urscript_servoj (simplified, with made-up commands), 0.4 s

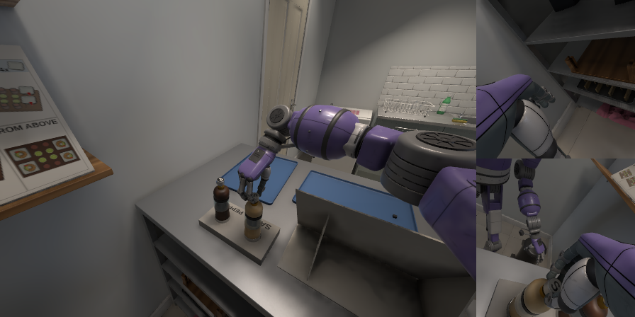R joints 108 28 -93 62 129 -88 -87, 511 -95 1098, 1 -1 -100, -51 86 -2, 17, tips 14 30 125, 24 62 126, 6 64 125, -10 40 60. L joints -7 5 -7 91 -22 -37 40, 304 200 654, 0 -1 -100, -96 -30 0, 96, tips 15 12 123, 21 -106 124, 4 -106 125, -13 -107 122. Torso joints 508. Base. Head -6 29. Camera 130 -9 1430, 87 -9 -48, -10 -100 0
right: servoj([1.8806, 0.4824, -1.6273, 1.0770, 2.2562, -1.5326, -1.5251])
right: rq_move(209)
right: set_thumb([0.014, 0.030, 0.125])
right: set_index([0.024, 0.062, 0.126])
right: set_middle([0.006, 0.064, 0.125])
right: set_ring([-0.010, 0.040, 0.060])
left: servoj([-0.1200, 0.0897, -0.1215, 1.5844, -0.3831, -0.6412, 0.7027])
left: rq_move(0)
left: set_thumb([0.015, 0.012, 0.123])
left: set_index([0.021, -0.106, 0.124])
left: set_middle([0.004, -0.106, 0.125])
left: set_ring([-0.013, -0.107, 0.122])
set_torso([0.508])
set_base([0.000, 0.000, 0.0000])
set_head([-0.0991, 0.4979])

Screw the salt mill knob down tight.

right: servoj([1.9873, 0.7574, -1.7669, 1.5852, 2.0143, -0.9229, -0.5697])
right: rq_move(249)
right: set_thumb([0.017, 0.046, 0.120])
right: set_index([0.023, 0.055, 0.124])
right: set_middle([0.006, 0.056, 0.123])
right: set_ring([-0.010, 0.041, 0.057])
left: servoj([-0.1196, 0.0888, -0.1213, 1.5813, -0.3844, -0.6406, 0.7031])
set_base([0.000, 0.000, 0.0002])
set_head([-0.0974, 0.4964])
